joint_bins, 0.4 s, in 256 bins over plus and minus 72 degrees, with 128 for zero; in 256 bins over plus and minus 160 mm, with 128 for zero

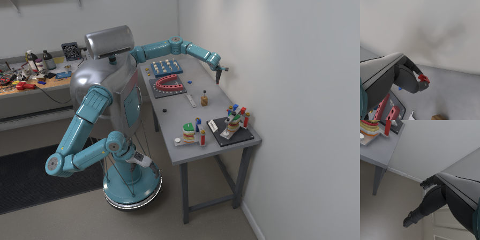R joints -26 47 44 144 58 -86 19, 317 -395 111, -9 0 -100, 100 0 -9, 96, tips 15 -12 123, 21 106 124, 4 106 125. L joints 104 38 -102 71 62 -97 112, 615 383 158, 1 0 -100, -18 -98 0, 9, tips 15 -29 124, 15 -63 126, 6 -43 67. Torso joints 269. Base. Camera 621 -992 963, -15 75 -65, 98 17 -4

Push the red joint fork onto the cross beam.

128 128 128 128 128 128 128 255 128 128 128 128 128 128 128 128 128 130 119 131 149 129 122 134 0 129 122 126 129 133 126 128 128 125 129 128 128 128
